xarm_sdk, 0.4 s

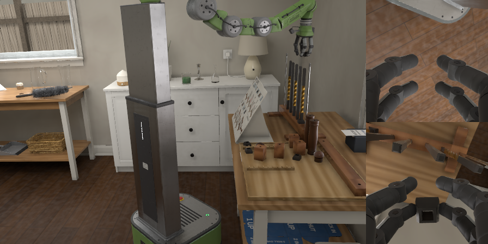R 661 -380 1162, 3 7 -100, 46 89 7, 21, tips 18 -18 147, 18 18 146, -18 21 147, -18 -20 147. L 75 288 607, -36 -2 -93, -88 -33 34, 20, tips 18 18 146, 18 -18 146, -18 -18 146, -18 18 146. Base. Camera -1009 -1355 1402, 60 74 -31, 76 -65 -5
right.set_servo_cartesian([661.3, -380.2, 1161.9, 175.7, -0.5, 152.6])
right.set_gripper_position(138)
right.move_thumb(18.5, -18.3, 146.7)
right.move_index(18.4, 18.2, 146.4)
right.move_middle(-18.4, 20.5, 147.1)
right.move_ring(-18.4, -20.1, 146.9)
left.set_servo_cartesian([75.5, 287.5, 606.7, 159.9, 5.9, -71.7])
left.set_gripper_position(137)
left.move_thumb(18.4, 18.2, 146.3)
left.move_index(18.4, -18.1, 146.4)
left.move_middle(-18.4, -18.4, 146.5)
left.move_ring(-18.4, 18.4, 146.5)
base.move(0.0, 0.0, 0.0)

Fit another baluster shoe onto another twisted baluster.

right.set_servo_cartesian([676.9, -293.8, 1164.3, 178.8, -5.3, 140.9])
right.set_gripper_position(141)
right.move_thumb(18.5, -18.5, 146.8)
right.move_index(18.4, 18.5, 146.5)
right.move_middle(-18.4, 1.5, 140.1)
right.move_ring(-18.4, -2.2, 139.9)
left.set_servo_cartesian([75.4, 287.7, 606.6, 160.0, 5.9, -71.6])
left.move_thumb(18.4, 18.4, 146.4)
left.move_index(18.4, -18.4, 146.4)
left.move_middle(-18.4, -18.7, 146.6)
left.move_ring(-18.4, 18.6, 146.6)
base.move(-0.1, -0.2, 0.0)
